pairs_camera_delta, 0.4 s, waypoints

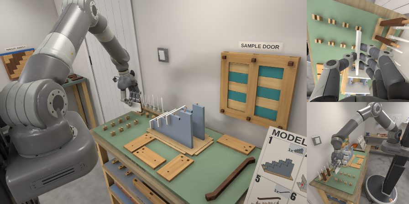R -131 0 1235, 17 87 47, 60 -47 65, 1, tips 0 -13 175, 30 11 177, 0 11 177, -30 11 178. Base. Camera 647, -11 -91 -41

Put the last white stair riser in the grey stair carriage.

position x=+89 y=-36 z=-102 rotation rx=-3.9 ry=-24.4 rz=-10.2 grip=-1 thumb thumb_x=+0 thumb_y=+27 thumb_z=-16 index index_x=+0 index_y=-15 index_z=-6 middle middle_x=+0 middle_y=-14 middle_z=-7 ring ring_x=+0 ring_y=-15 ring_z=-6 | base forward=+0 left=+0 turn_left=+0.0
